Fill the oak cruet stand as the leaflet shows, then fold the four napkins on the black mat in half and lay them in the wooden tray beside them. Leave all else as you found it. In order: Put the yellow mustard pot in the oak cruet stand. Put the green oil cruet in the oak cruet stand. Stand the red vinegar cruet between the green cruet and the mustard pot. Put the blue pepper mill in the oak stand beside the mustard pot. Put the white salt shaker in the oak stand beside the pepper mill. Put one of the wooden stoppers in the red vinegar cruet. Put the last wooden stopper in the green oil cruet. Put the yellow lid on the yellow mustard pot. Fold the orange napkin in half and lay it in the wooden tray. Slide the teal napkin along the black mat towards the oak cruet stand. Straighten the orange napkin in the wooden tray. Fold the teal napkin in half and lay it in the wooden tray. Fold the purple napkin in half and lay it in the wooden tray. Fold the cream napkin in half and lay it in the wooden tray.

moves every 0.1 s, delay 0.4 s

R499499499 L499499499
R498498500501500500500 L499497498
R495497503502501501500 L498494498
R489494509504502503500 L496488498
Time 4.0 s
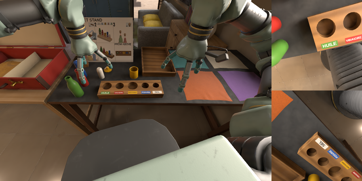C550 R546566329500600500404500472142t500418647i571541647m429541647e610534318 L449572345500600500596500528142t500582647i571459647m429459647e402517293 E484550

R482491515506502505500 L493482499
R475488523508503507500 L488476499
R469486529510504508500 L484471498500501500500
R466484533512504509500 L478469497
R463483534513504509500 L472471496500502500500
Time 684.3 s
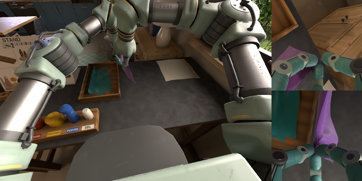C548 R482570362482595526596523484003t500487647i508503646m493502646e561518330 L471570414503581559477443579007t500517647i508497646m492497646e440536316 E490548

hold
hold
hold
hold
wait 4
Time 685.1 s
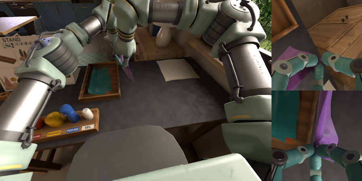C548 R482570362482595526596523484003t500487647i508503646m493502646e561518330 L471570414503581559477443579007t500517647i508497646m492497646e440536316 E490548

hold
hold
hold
hold
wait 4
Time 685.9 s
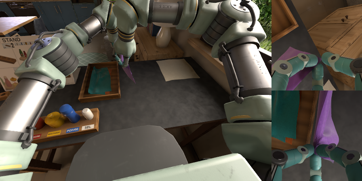C548 R482570362482595526596523484003t500487647i508503646m493502646e561518330 L471570414503581559477443579007t500517647i508497646m492497646e440536316 E490548

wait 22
R501499498500501500500 L501498497
R504500497500502500500 L503498496
R508500496500504501500 L506498494
R512501494500506501500 L509498492
R517502493500508502500 L513497490
R520503491499510502500 L516496489
R524503491499511503500 L518496488
R525504490499511503500 L520497487499500500500
R526504490499511503500 L520497487
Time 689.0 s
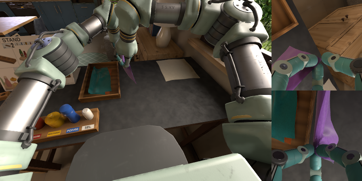C548 R485571361482595527595523480003t500487647i508503646m493502646e565519330 L473570413503581559477443579007t500517647i508497646m492497646e440536316 E490548

R525504490499512502500 L520497487
R525503490499512502500 L520496487
R525503490499512502500 L520496487
R525503490499512503500 L520496487499500501500
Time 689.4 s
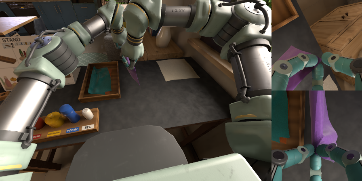C548 R493572358483594528591526468003t500487647i508503646m493502646e573520329 L479569410503581559476444579007t500517647i508497646m492497646e442535316 E490548

R525504490499512503500 L520497487
R525504490500512503500 L519497488
R524504490500511503500 L519497488
R522505491500511503500 L517497488
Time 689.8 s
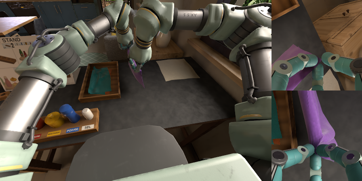C548 R501574356484594529585528456003t500487647i508503646m493502646e581522327 L486569406503581558477444579007t500517647i508497646m492497646e444534316 E490548

R520507492500510503500 L515497488
R517509493500510503500 L513498488499500501500
R515511494500509503500 L511499489
R512512495500508503500 L510500489499501501500
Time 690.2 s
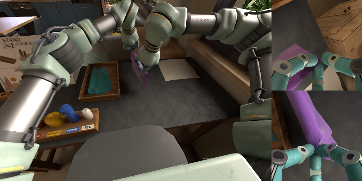C548 R509576353484594531578531445003t500487647i508503646m493502646e589524324 L492568403502582558477444580007t500517647i508497646m492497646e447533315 E490548

R511513496501507503500 L507500490499501501500
R509513496501507503500 L506500490499500501500
R508514496501507502500 L505500490499500501500
R506514496501507502500 L504501490499500501500
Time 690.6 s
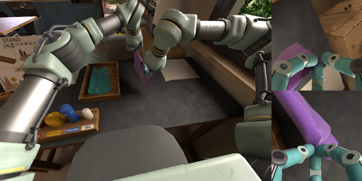C548 R515579351484593533570534437003t500487647i508503646m493502646e594527323 L497568400501582557478445580007t500517647i508497646m492497646e449532315 E490548

R503515497501507502500 L501502491499500501500e503506502
R498515497501506503500 L497503492499500501500e499507502
R494516497501505502500 L494505493499500501500e495506501
R490516497502504502500 L491506494499500501500e493505501
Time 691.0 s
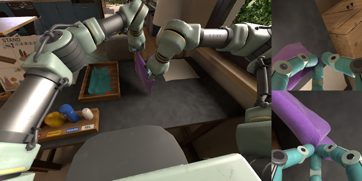C548 R518584351484592535564537432003t500487647i508503646m493502646e597531322 L499569397501583556479445581007t500517647i508497646m492497646e449532315 E490548

R488516497501504502500 L490506494
R487516497501504502500 L489506494
R486516497501504502500 L488506494499500501500
R485515497 L488506495
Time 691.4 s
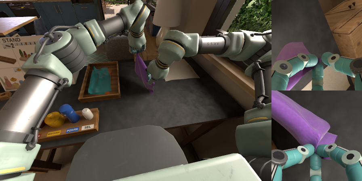C548 R518589350484592537558539428003t500487647i508503646m493502646e596535323 L499570395500583555479446582007t500517647i508497646m492497646e447533315 E490548

R484515496501503501500 L488506495
R483514497501503501500 L488505495499500500500
R482514497501503502500 L488505495
R481514497 L488505495499500501500
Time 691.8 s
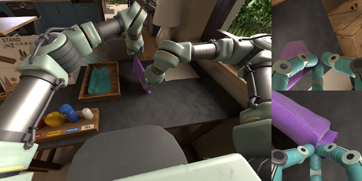C548 R514595350484591539554541426003t500487647i508503646m493502646e593538326 L496572394499584554480447582007t500517647i508497646m492497646e443534316 E490548

R481513497501502501500 L488505495499500501500
R481513497501502501500 L489504494
R481512497501502501500 L489504494499500500500
R483511497500502501500 L490504495499500500500
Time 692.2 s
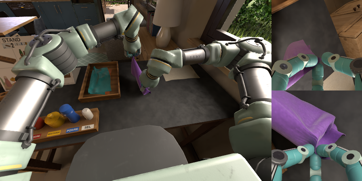C548 R509600349483590540551543425003t500487647i508503646m493502646e587541329 L492575393499584554480447583007t500517647i508497646m492497646e439535316 E490548

R485509497500502501500 L491503496
R489506498 L494502497
R493504498 L495500497
hold
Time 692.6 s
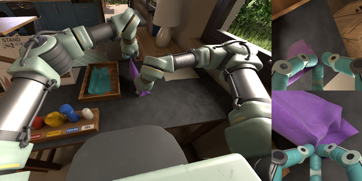C548 R503604348483590541549544424004t500487647i508503646m493502646e581545332 L489577391498585553481448583007t500517647i508497646m492497646e435536315 E490548

hold
hold
hold
hold
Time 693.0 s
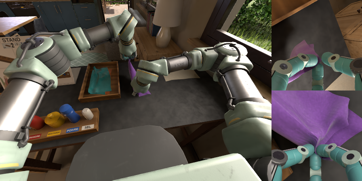C548 R500607348483590541547544424004t500487647i508503646m493502646e578546333 L487578391498585552481448583007t500517647i508497646m492497646e434536315 E490548

hold
L499498500
hold
hold
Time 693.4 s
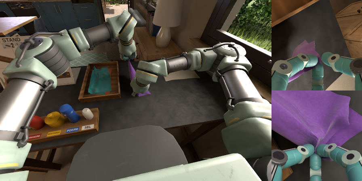C548 R499607348483590541547544424003t500487647i508503646m493502646e578546333 L487578390498585552481448583007t500517647i508497646m492497646e434536315 E490548

hold
hold
hold
hold
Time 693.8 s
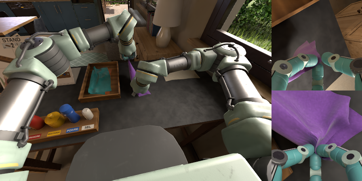C548 R499607348483590541547544424004t500487647i508503646m493502646e578546333 L487578391498585552481448583007t500517647i508497646m492497646e434536315 E490548

Rt500499500i504504501m494506501
R499499499501501500500t500489500i513510501m485512501
R499498499t500480500i523515500m476517500
R499498499502501501500t500479500i521513500m478513500
R499498499502501501500i513508500m487507500
R499498499503502501500i505503500
R499498500503502501500
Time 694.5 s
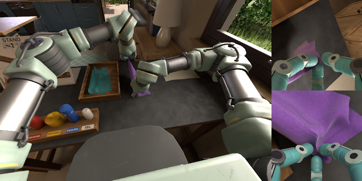C548 R499607348483589542547544424027t500478647i518511647m481511646e578546333 L487578391498585552481448583007t500517647i508497646m492497646e434536315 E490548

R499498500503502501500
R499497500503502501500
R499496500503502501500
R499495502504502501500
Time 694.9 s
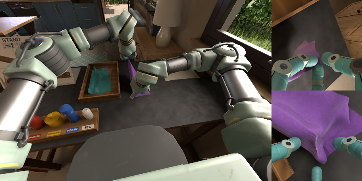C548 R499607348483588544545547424056t500464647i531518647m469518646e578546333 L487578391498585552481448583007t500517647i508497646m492497646e434536315 E490548

R498494504504502502500
R498493506504502502500
R497492507505502502500
R497491508505502502500
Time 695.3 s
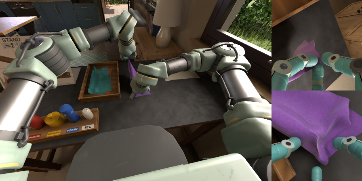C548 R499606349483586548543550425056t500464647i531518647m469518646e577546333 L487578391498585552481448583007t500517647i508497646m492497646e434536315 E490548

R497492508505502502500
R497492508505502502500
R498492508505502502500
R498491508505502502500
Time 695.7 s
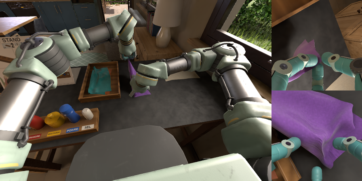C548 R498604351482583552540555426056t500464647i531518647m469518646e577545333 L487578391498585552481448583007t500517647i508497646m492497646e434536315 E490548

R498491508505502502500
R497492507504502502500
R497493506504502501500
R498494504503501501500
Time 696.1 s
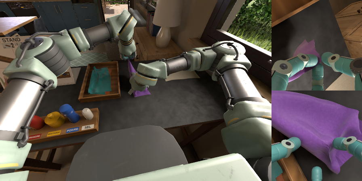C548 R498602355481580557537559429056t500464647i531518647m469518646e577545333 L487578391498585552481448583007t500517647i508497646m492497646e434536315 E490548

R498495503503501501500
hold
hold
hold
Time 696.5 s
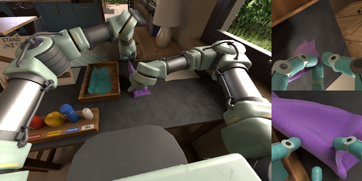C548 R497600357481577561534563430056t500464647i531518647m469518646e576544333 L487578391498585552481448583007t500517647i508497646m492497646e434536315 E490548

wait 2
R499499499500499498500t500503500i498498500m503498500
R498499499500498496500t500504499i496497499m504498499
R495499500501496493500t500503500i498498500m502499500
R493499500501494490500t500504499i495497499m504498499e483487503
R492499500501493488500t500500501i500500501m500500501
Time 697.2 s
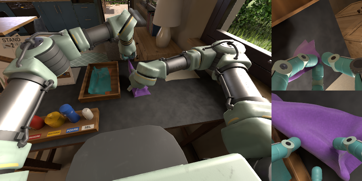C548 R497599358481576562534564431056t500464647i531518647m469518646e576544333 L487578391498585552481448583007t500517647i508497646m492497646e434536315 E490548

R492499500501492487500t500499500
R493501500501493487500
R493501500501494489500i501501500
R495503500501496492500
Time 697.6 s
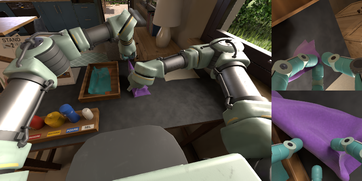C548 R496599358484577562542562433047t500468646i527515646m472516646e572540334 L487578391498585552481448583007t500517647i508497646m492497646e434536315 E490548

R497505500500497495500
R499507500
R499508499
R499508499500499500500
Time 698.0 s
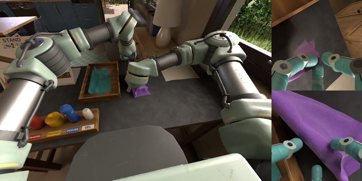C548 R494600358490578561555556438050t500467647i528516647m471517647e566537335 L487578391498585552481448583007t500517647i508497646m492497646e434536315 E490548

R499508499
R500508500500499500500
R500507500
R500505500
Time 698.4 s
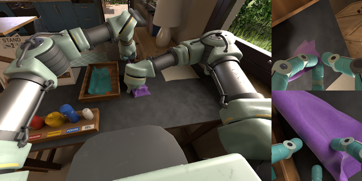C548 R493603359491579561558554439050t500467647i528517647m471517647e565538335 L487578391498585552481448583007t500517647i508497646m492497646e434536315 E490548

R499503499
R499502499
hold
hold
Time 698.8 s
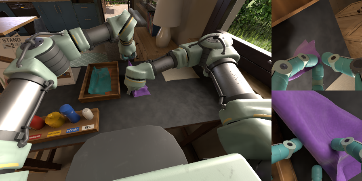C548 R493606359490579561558554439050t500467647i528517647m471517647e565540335 L487578391498585552481448583007t500517647i508497646m492497646e434536315 E490548

hold
hold
Ri497498501m503498501
R500498499
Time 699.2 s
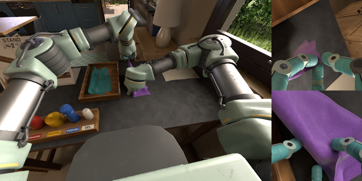C548 R493607359490579561558554439050t500467647i528517647m471517647e565541335 L487578391498585552481448583007t500517647i508497646m492497646e434536315 E490548

hold
Ri497498501m503498501
Ri497498501m503498501
Ri497498501m503498501
Ri497498501m503498501
Ri496498500m504498500
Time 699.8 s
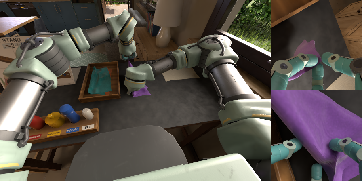C548 R493607359490579561558554439046t500467647i526515648m474515648e565541335 L487578391498585552481448583007t500517647i508497646m492497646e434536315 E490548

Ri496498500m504498500
Ri495497499m505497499
Ri495497499m505497499
Ri495497499m505497499
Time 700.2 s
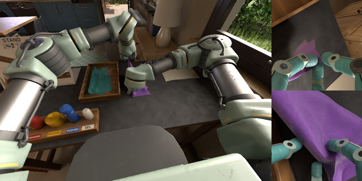C548 R493607359490579561558554439041t500467647i523513649m477513649e565541335 L487578391498585552481448583007t500517647i508497646m492497646e434536315 E490548

Ri495497499m505497499
Ri495497499m505497499
Ri495497498m505497498
Ri495497498m505497498
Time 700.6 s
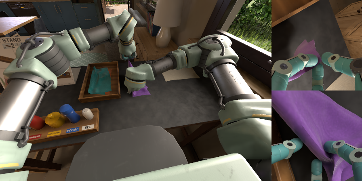C548 R493607359490579561558554439033t500467646i517510648m482510648e565541335 L487578391498585552481448583007t500517647i508497646m492497646e434536315 E490548

Ri495497498m505497498
Ri495497499m505497499
Ri496497499m505497499
Ri495497498m505497498
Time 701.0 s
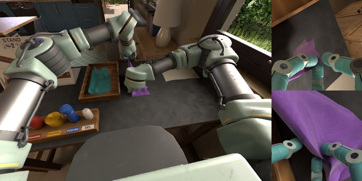C548 R493607359490579561558554439024t500467646i512507647m488507647e565541335 L487578391498585552481448583007t500517647i508497646m492497646e434536315 E490548

hold
hold
hold
hold
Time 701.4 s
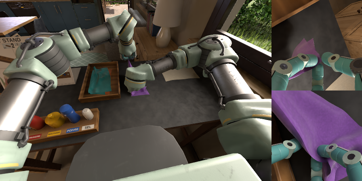C548 R493607359490579561558554439018t500467646i508504646m492504646e565541335 L487578391498585552481448583007t500517647i508497646m492497646e434536315 E490548

hold
hold
hold
hold
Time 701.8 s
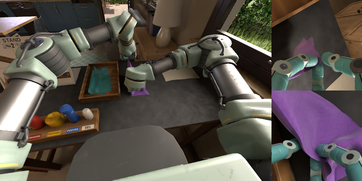C548 R493607359490579561558554439017t500467646i508503646m492503646e565541335 L487578391498585552481448583007t500517647i508497646m492497646e434536315 E490548

hold
hold
hold
hold
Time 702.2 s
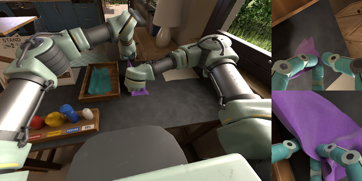C548 R493607359490579561558554439017t500467646i508503646m492503646e565541335 L487578391498585552481448583007t500517647i508497646m492497646e434536315 E490548

hold
hold
hold
hold
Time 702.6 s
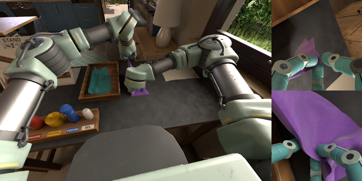C548 R493607359490579561558554439017t500467646i508503646m492503646e565541335 L487578391498585552481448583007t500517647i508497646m492497646e434536315 E490548

hold
hold
hold
hold
hold
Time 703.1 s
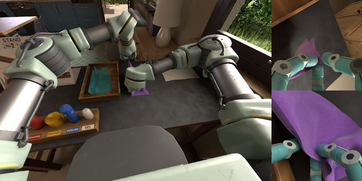C548 R493607359490579561558554439017t500467646i508503646m492503646e565541335 L487578391498585552481448583007t500517647i508497646m492497646e434536315 E490548

hold
hold
hold
hold
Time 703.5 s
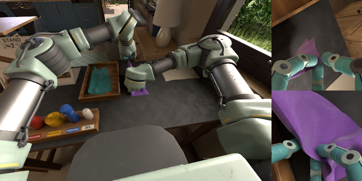C548 R493607359490579561558554439017t500467646i508503646m492503646e565541335 L487578391498585552481448583007t500517647i508497646m492497646e434536315 E490548

hold
hold
hold
hold
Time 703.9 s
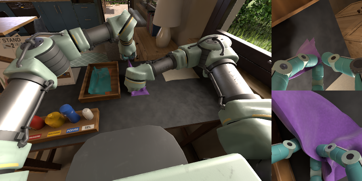C548 R493607359490579561558554439017t500467646i508503646m492503646e565541335 L487578391498585552481448583007t500517647i508497646m492497646e434536315 E490548

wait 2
R500498499
R500496499 L499498499
R499492499499500501500 L498496501
R499489500499501502500 L498495502501500500500
